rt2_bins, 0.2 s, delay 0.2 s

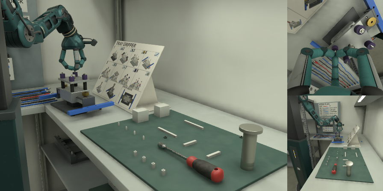R 502 -275 155, -1 0 -100, -63 78 0, 5, tips 0 -11 136, 9 5 136, -9 5 136. Base. Camera -734 -200 361, 92 -29 -26, -30 -95 0

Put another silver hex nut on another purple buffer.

0 128 128 127 128 128 128 255 128 128 128 128 128 128 128 128 128 128 128 128
